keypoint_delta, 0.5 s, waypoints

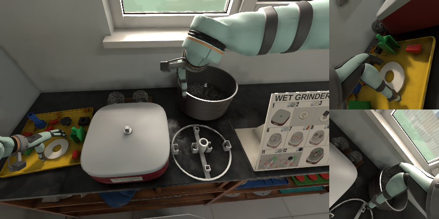R 59 289 362, 0 100 -1, -8 1 100, 81, tips 13 -10 103, 18 89 104, 3 90 105. L -432 536 262, 2 100 4, -34 5 -94, 81, tips 13 13 101, 18 -92 102, 3 -93 104. Base. Camera 560, 1 75 66, 100 -1 0

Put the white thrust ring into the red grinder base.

R500500500 L500513500502500504499500496t500500500i500500500m500500500 B500500500
